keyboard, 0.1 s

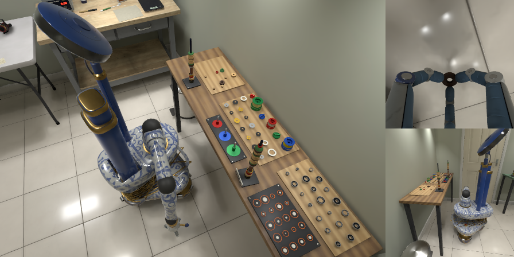R -145 1700 395, 0 100 0, -56 0 -83, 25, tips 0 -21 132, 17 10 132, -18 11 132. Base. Camera 1760, -1 81 59, 100 1 0

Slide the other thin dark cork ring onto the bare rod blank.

> r4 x15
